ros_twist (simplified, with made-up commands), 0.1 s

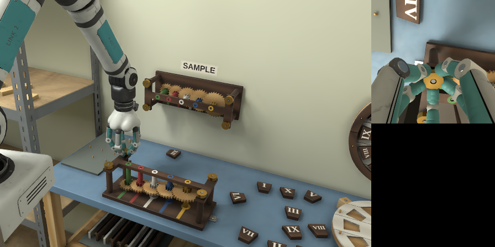R 508 -162 125, -1 0 -100, -86 -51 1, 21, tips 0 -18 146, 18 -7 146, 11 15 146, -11 15 146, -18 -5 145. Base. Camera -422 -462 688, 90 10 -43, 14 -99 6

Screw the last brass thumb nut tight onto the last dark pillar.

twist: {linear: {x: 0.000, y: 0.000, z: 0.000}, angular: {x: -0.01, y: 0.00, z: -2.00}}
gripper: {position: 0.007}
thumb: {thumb_x: 0.000, thumb_y: -0.071, thumb_z: 0.050}
index: {index_x: 0.110, index_y: -0.041, index_z: 0.080}
middle: {middle_x: 0.068, middle_y: 0.092, middle_z: 0.083}
ring: {ring_x: -0.080, ring_y: 0.089, ring_z: 0.080}
little: {little_x: -0.110, little_y: -0.020, little_z: 0.070}
cmd_vel: {linear: {x: 0.000, y: 0.000}, angular: {z: 0.00}}
